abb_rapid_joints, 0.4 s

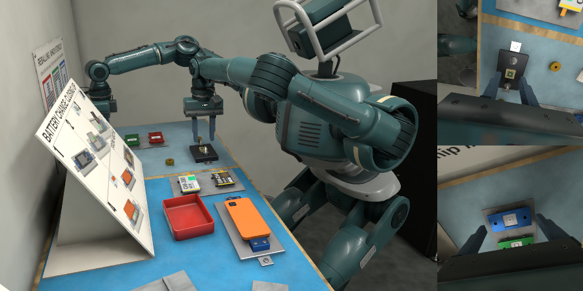R joints -51 138 33 62 128 -81 18, 543 -433 41, 0 0 -100, -27 -96 0, 105. L joints 120 -19 -94 76 -59 83 -15, 307 -194 63, 1 -1 -100, 96 -29 1, 39. Torso joints 136. Base. Camera 755 670 442, -46 -80 -39, -86 50 -1
T_ROB_R: MoveAbsJ [-51.3,137.8,32.7,62.3,128.1,-80.7,18.4], vmax, fine, tool0;
T_ROB_R: g_MoveTo 105.0;
T_ROB_L: MoveAbsJ [120.0,-19.3,-94.4,75.5,-59.4,83.5,-14.6], vmax, fine, tool0;
T_ROB_L: g_MoveTo 38.6;
Set_torso [135.7];
Set_base [0.0,0.0,0.0];

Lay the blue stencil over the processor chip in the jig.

T_ROB_R: MoveAbsJ [-52.9,137.3,32.5,63.2,127.6,-78.4,18.7], vmax, fine, tool0;
T_ROB_R: g_MoveTo 90.0;
T_ROB_L: MoveAbsJ [121.4,-4.0,-92.2,90.6,-59.2,85.7,-25.2], vmax, fine, tool0;
T_ROB_L: g_MoveTo 70.1;
Set_torso [134.3];
Set_base [-0.2,0.2,0.0];
